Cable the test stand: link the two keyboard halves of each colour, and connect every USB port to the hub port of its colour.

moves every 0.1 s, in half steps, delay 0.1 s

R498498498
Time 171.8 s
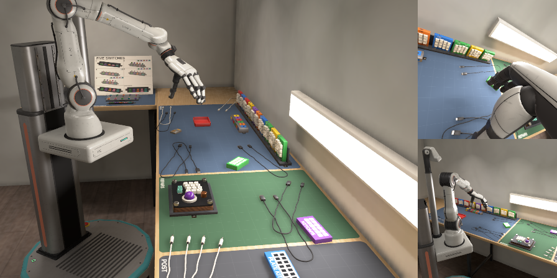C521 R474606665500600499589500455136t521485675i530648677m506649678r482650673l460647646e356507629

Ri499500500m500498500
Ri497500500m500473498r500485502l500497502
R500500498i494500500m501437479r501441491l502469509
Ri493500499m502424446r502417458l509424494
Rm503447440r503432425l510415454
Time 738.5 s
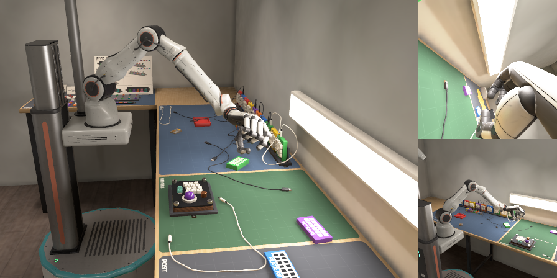C521 R540635571499564424575450457014t524541654i525593657m509561605r486557593l470555584e437539654

R483490524476472505500
R483490524480470502500
R483492524482468502500
R483490522482468500500
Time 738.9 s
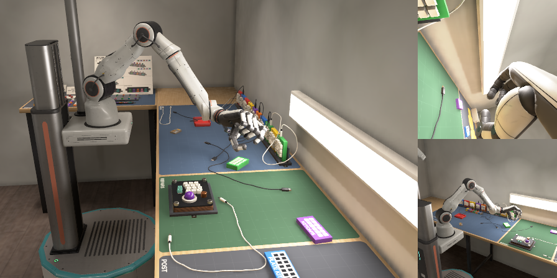C521 R538632576516550415583447484014t524541654i525593657m509561605r486557593l470555584e434535654

R481492523486466500500
R481492523488466497500
R481494523492466497500
R483494522494464497500
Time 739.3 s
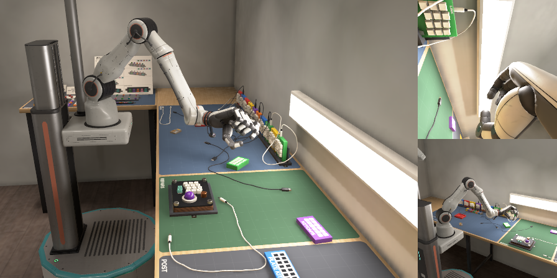C521 R536630583538541417583446512014t524541654i525593657m509561605r486557593l470555584e429532651

R481492523495464495500
R481494523497462494500
R483496522500462496500
R482496520502462496500
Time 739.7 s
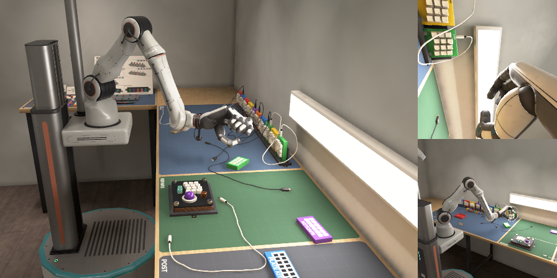C521 R534629589561537430575444536014t524541654i525593657m509561605r486557593l470555584e424530645

R482496520502462496500
R484498518502462496500
R484498518502462498500
R486498518502462498500
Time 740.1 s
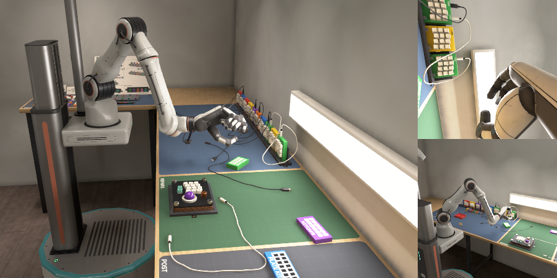C521 R531629596579535450560442555014t524541654i525593657m509561605r486557593l470555584e420530637

R486498518502462500500
R488500516500462500500
R488500516498462500500
R488500516496462502500
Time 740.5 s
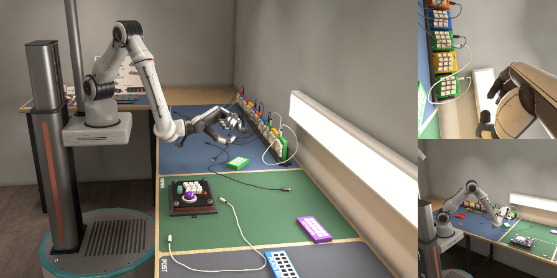C521 R529629602590535475542442570014t524541654i525593657m509561605r486557593l470555584e418533630

R490498513495464505500
R492500513493464505500
R492502513491464505500
R492502513489464507500
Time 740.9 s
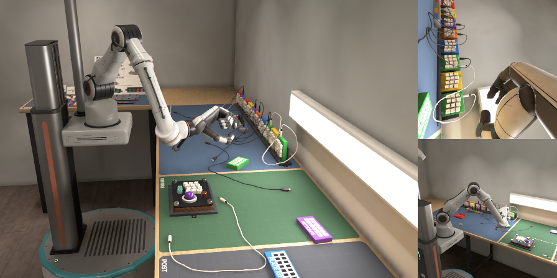C521 R527630607593538499522447582014t524541654i525593657m509561605r486557593l470555584e417537625

R492500515487466508500
R492500515487466508500
R492502515485466510500
R494500515483468510500
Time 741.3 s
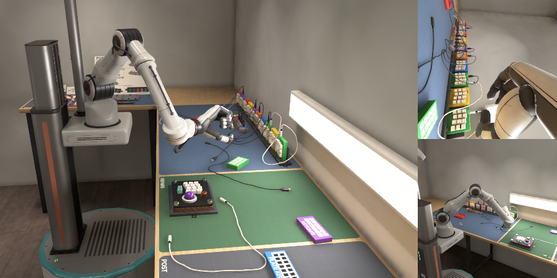C521 R525631611588544519502456590014t524541654i525593657m509561605r486557593l470555584e419540622

R494500517483470510500
R494502517481470510500
R494502517481470512500
R494500517479470513500
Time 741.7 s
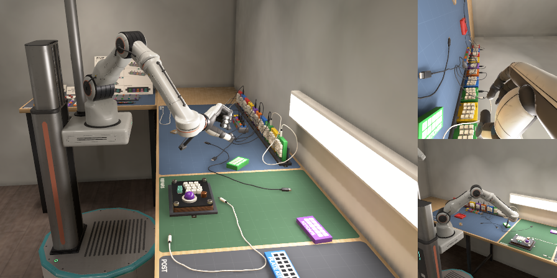C521 R523633615578554532484468593014t524541654i525593657m509561605r486557593l470555584e422543622

R492502517479472513500
R492502517478474515500
R494502517478474515500
R494502517478474515500
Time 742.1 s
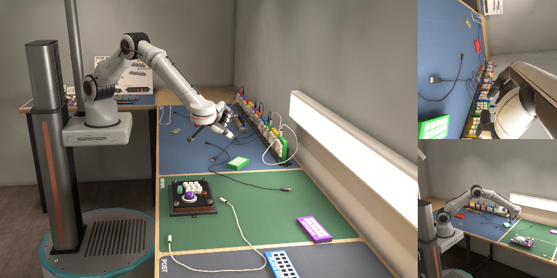C521 R521634619564567537466481592014t524541654i525593657m509561605r486557593l470555584e426544625

R494504517476474515500
R494502517476476515500
R492504517476476515500
R492506517476476515500
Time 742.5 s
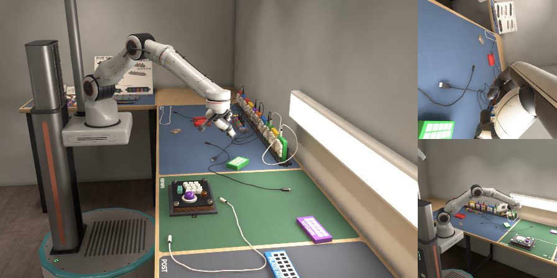C521 R519636622549580535450492586014t524541654i525593657m509561605r486557593l470555584e430545629

R492504517474478517500
R492504519474478517500
R492504517474478517500
R494506517474480517500
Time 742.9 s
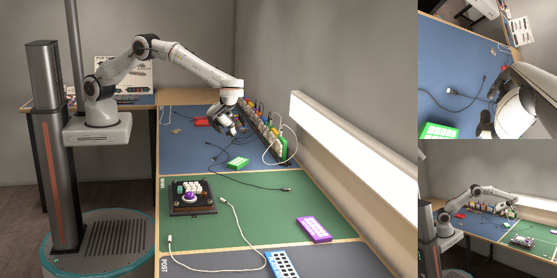C521 R517639625532591526436501577014t524541654i525593657m509561605r486557593l470555584e435546635

R494506517474480515500
R492508517474480515500
R492508517472480518500
R494508515474482515500
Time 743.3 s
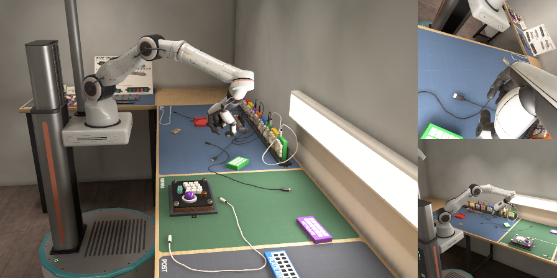C521 R515641627518598511425506565014t524541654i525593657m509561605r486557593l470555584e440548642

R495504511483490510500
hold
R498498500500500500500
hold
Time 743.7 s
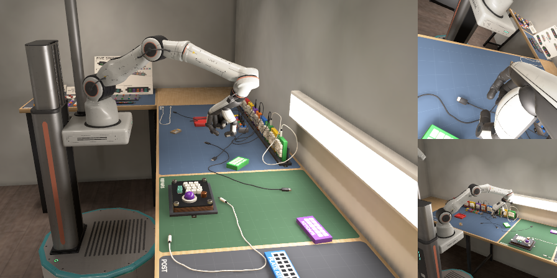C521 R514642628511599502420508559014t524541654i525593657m509561605r486557593l470555584e443549647

hold
hold
R495502509489492505500
R494508515475484513500
R494510519470480518500
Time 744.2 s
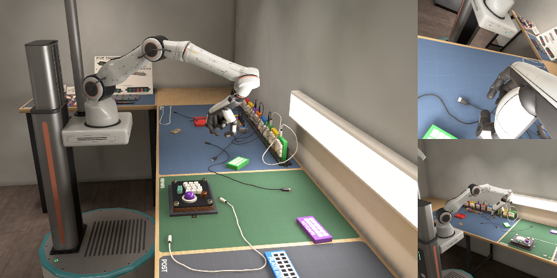C521 R514643629508600497417508556014t524541654i525593657m509561605r486557593l470555584e443549648

R492512515470480518500
R492512515472482516500
R492512515472482516500
R492512515470480516500
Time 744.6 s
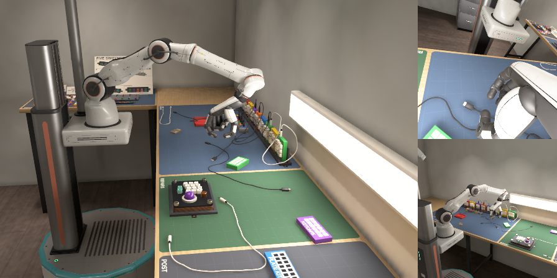C521 R512645631497597476409508541014t524541654i525593657m509561605r486557593l470555584e447553657

R492514515470480516500
R492514515471482514500
R490520515475484513500
R490532517485488512500
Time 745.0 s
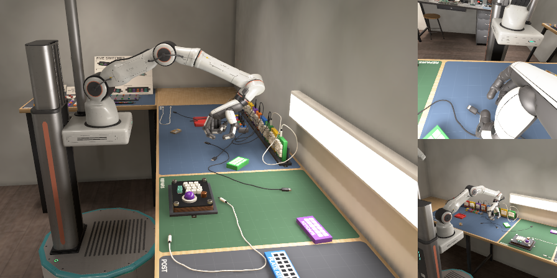C521 R510648633492589455404504526014t524541654i525593657m509561605r486557593l470555584e451557665

R490538515495494509500
R493526509
hold
R498498500502500500500
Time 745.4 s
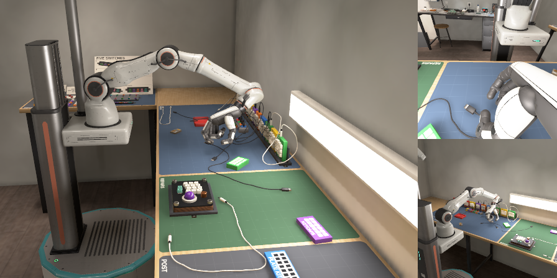C521 R509655635489586450402500522014t524541654i525593657m509561605r486557593l470555584e453561669

hold
hold
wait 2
R498498498
hold
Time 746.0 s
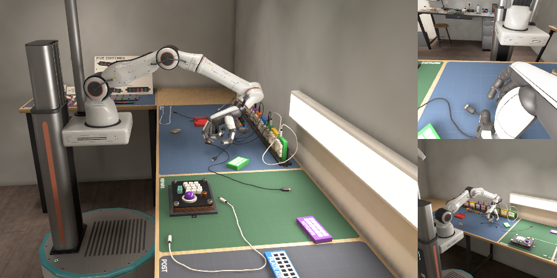C521 R509655635489586451402500522014t524541654i525593657m509561605r486557593l470555584e453561669

R498498498
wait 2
R494510481500506500500t500501500i500498500
R489522463498510500500
R488534455498512500500
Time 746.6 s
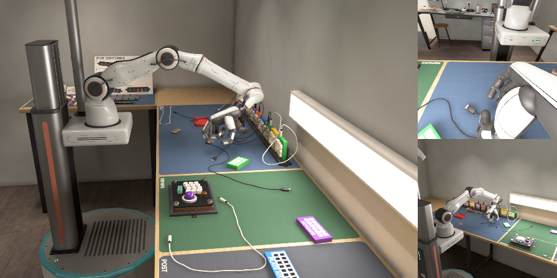C521 R508655634488586451403500524014t524541654i525592657m509561605r486557593l470555584e454562668

R489536461498512500500
R493536473500512500500
R496534486500510498500
R497526494498506498500
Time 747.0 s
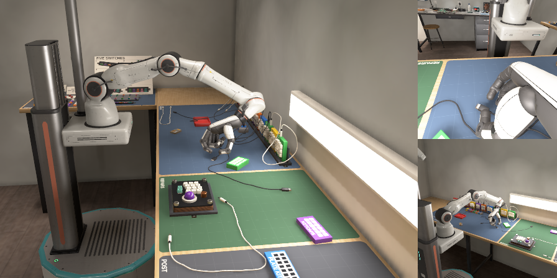C521 R506663626483586452406499533013t524542654i525591657m509561605r486557593l470555584e456569662

R498518498
R500512500
R500506500
R498502502
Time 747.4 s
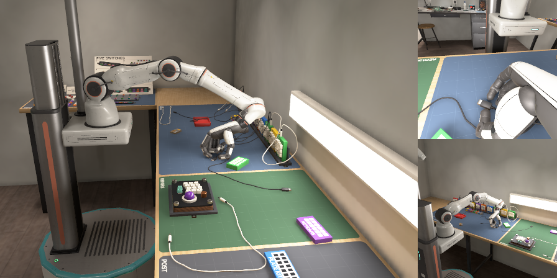C521 R506668625482585451407500535013t524542654i525591656m509561605r486557593l470555584e457573662

hold
Rt500500501
R498502500i499501501
Rt500502501i500498501
Rt500504500i500496500
Rt500504500i501495500
Rt500504500i501495500
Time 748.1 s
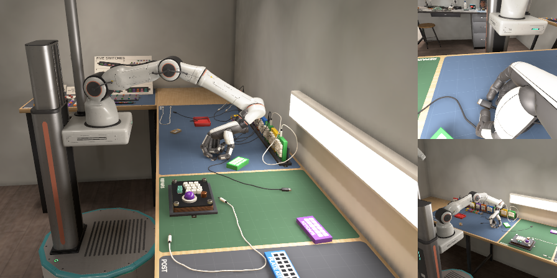C521 R506668625482585451406501535010t525544655i525589656m509561605r486557593l470555584e457573662

Ri500496500
Ri500495500
Rt499503500i500495500
Rt499503500
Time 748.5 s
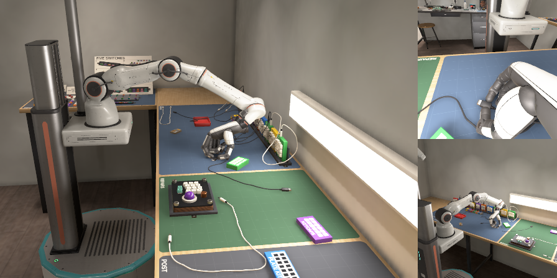C521 R506668625482585451406501535003t525547655i525583656m509561605r486557593l470555584e457573662

Rt499500500i500500501
Rt499501499i500498499
Rt500504498i501496498m500500496r500501496l501501497
Rt500506498i501494497m500499495r500500496l501501496
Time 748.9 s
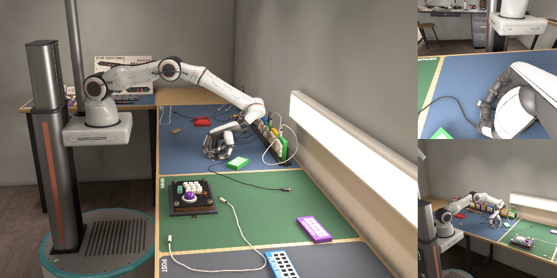C521 R506668625482585451406501535002t525548654i526581657m509561605r486557593l470555584e457573662

Rm500500495r500500496
Rt500507498i501494498m500500495r500500496l501501497
Rm500500495r500500496l501501497
Rm500500496r500501496l500501497
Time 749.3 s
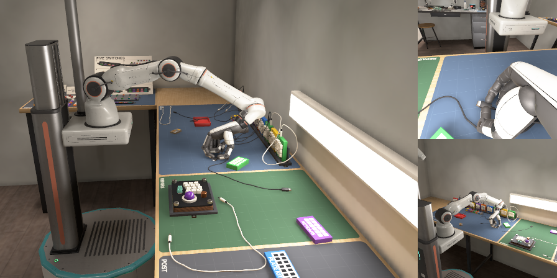C521 R506668625482585451406501535000t525549654i526580656m509561599r486557588l470557580e457573662

Ri501494497m500500496r500501496l500501497
Rm500500496r499501496l500501497
hold
R496496500m500501497r499501497l500501497
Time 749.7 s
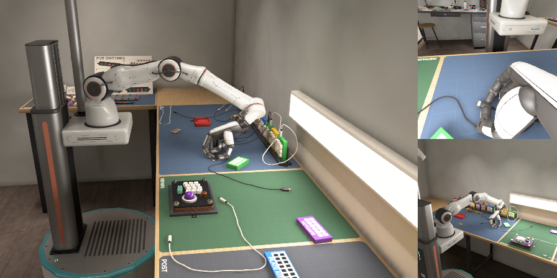C521 R506668625482585451406501535000t525549654i526580657m510561593r486558583l470558575e457573662

R496488500
R498478500t501506498m500502498r500502498
R498468502t501503498i501496498r500502499l500500499
R498460502500500498500t500503499i500497499m500501501r500501500l500499501
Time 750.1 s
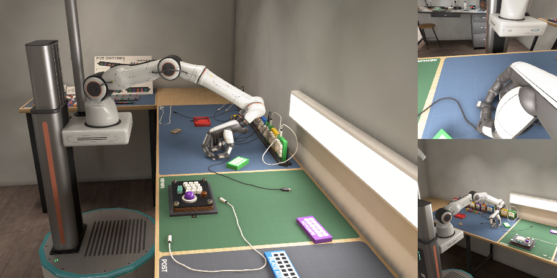C521 R506666625482585451406501535001t525549655i526580657m510563590r486559580l469559573e456571662

R498454500502502496500t500503499m500500503r500500502l501499502
R498450498507506493500
R500450498513512488500t501503499i501497498
R500458498518518486500t501504499i501496498
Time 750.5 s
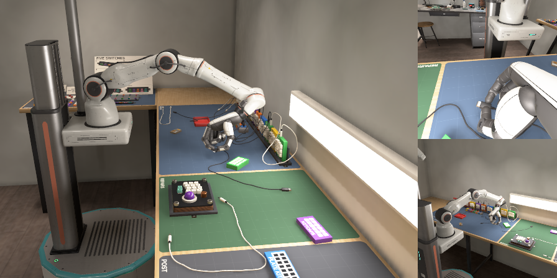C521 R506657625484587453407503537001t525549655i526580657m509563592r486560582l469558574e454564661

R500470498522522485500t501505498i501495497m500500499r500501499l500500499
R500478498524524485500m500500498r500501498l500501499
R502478498526524485500t501506498i501494497
R500478498526524485500t501507497m500501498r499501498l500501499
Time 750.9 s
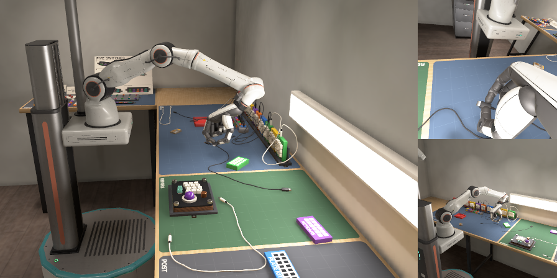C521 R507650626489595469414507551001t525549655i526580657m510563591r486560581l469559574e449556655

R500480496524524485500
R500482498524524485500
R500484498524524485500t501506498
R500484498525524487500
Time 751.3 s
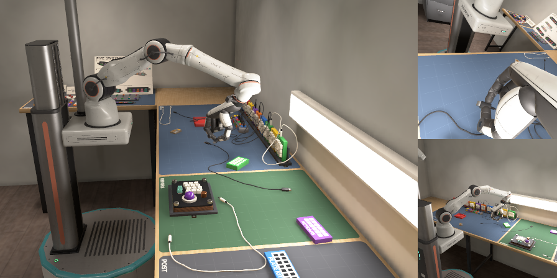C521 R508646626497599489426505567002t525549655i526580657m510564589r485561580l468560573e444551648

R500484498527524487500
R500486498527524487500t501505498i501495498
R500486498525524487500i501494497
R500488498525526489500t501506497
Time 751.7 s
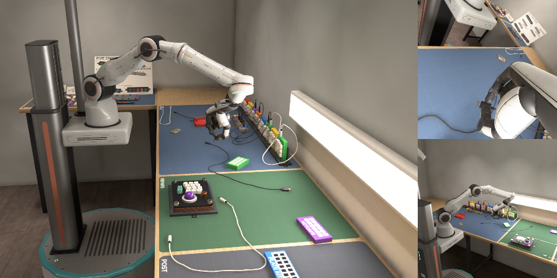C521 R509643627506600507440498580002t525549655i526580657m510564589r485561580l468560573e439548641

R498488498525526489500
R500488498525526489500
R500488498525526489500
R500490498525526491500
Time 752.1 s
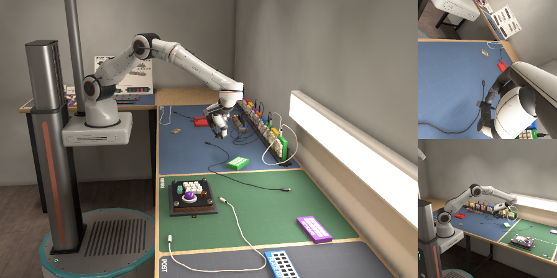C521 R510640627518596523456487589002t525549655i526580657m510564589r485561580l468560573e434545635

R498490500525526491500
R498490500525526491500
R500490500525526491500
R500492498525528493500
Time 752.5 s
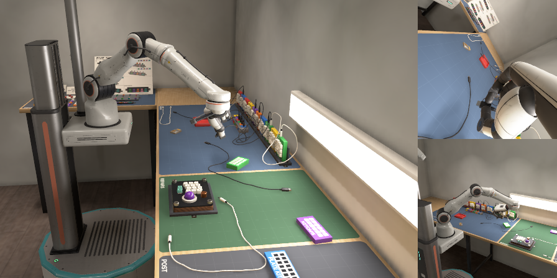C521 R511638627530589535473472592002t525549655i526580657m510564589r485561580l468560573e430544631

R500492498524528495500
R498492500523528493500
R498492500523528493500
R498492500524528495500
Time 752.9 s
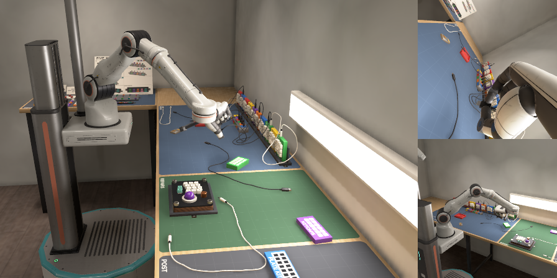C521 R512636627543580543491457590002t525549655i526580657m510564589r485561580l468560573e425542627

R500492500524530497500t501505498i501495497
R498494500522530497500t501504498i501496497
R498494500522530495500t501505498i501495497
R498492502522528497500
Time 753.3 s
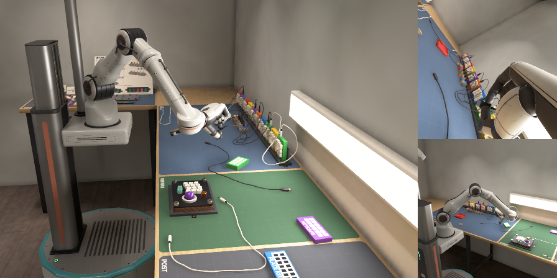C521 R513635627555571545509442581002t525549655i526580657m510564589r485561580l468560573e421540625

R500492502522530499500t501506498i501494497
R500494502520530500500t501507497
R500494502518530498500
R498492502518532500500
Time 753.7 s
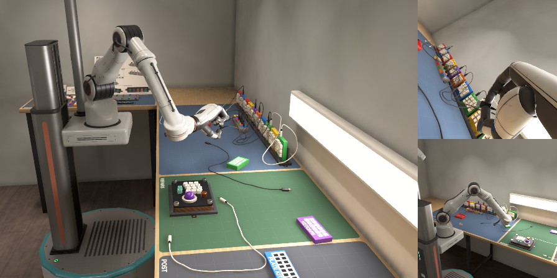C521 R514633627565563542526430566002t526549655i526580656m510564589r485561580l468560573e418537625

R498492502520532502500
R500492502518532500500
R500494502516532500500
R500492502514534502500
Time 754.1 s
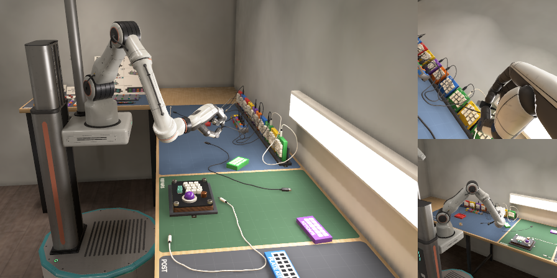C521 R515631627574558534540422547002t526549655i526580657m510564589r485561580l468560573e416533628

R500492504514534502500
R500492504512534503500
R502492504513534505500
R502492504511534505500
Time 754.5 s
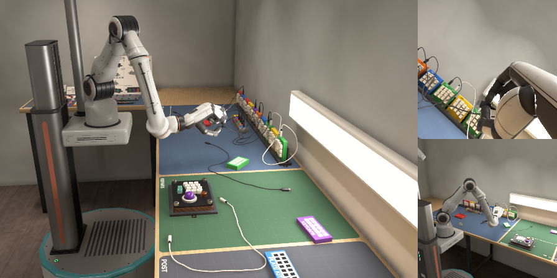C521 R516630626580557520551418527002t526549655i526580657m510564589r485561580l468560573e413528633

R502492504511536505500
R502492504509536505500
R502492504507536505500
R502490504506536503500
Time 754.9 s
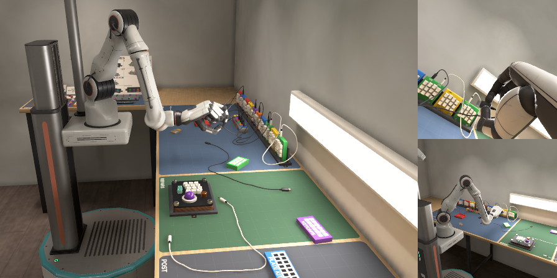C521 R517628626581559503559419505002t526549655i526580657m510564589r485561580l468560573e412523643

R504490503508536503500
R504490503509536505500
R505490505509536505500
R505490505510536503500
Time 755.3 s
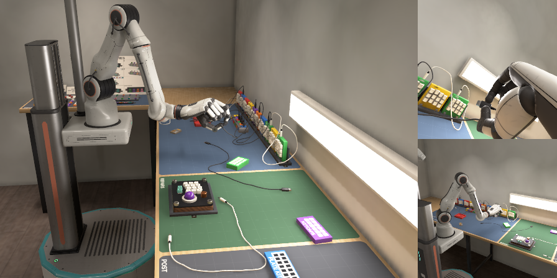C521 R517627625577562486560422483002t526549655i526580657m510564589r485561580l468560573e410518654

R506490503512534503500
R506492503514534502500
R506490503514534502500
R506490503516532500500
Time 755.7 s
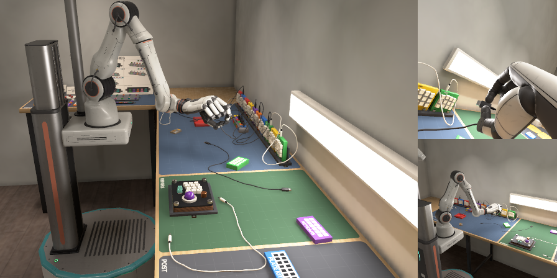C521 R518626625570566473554426460002t526549655i526580657m510564589r485561580l468560573e408515663

R508492501520532500500
R506494501522530499500
R506492503522530497500
R504494502524528497500
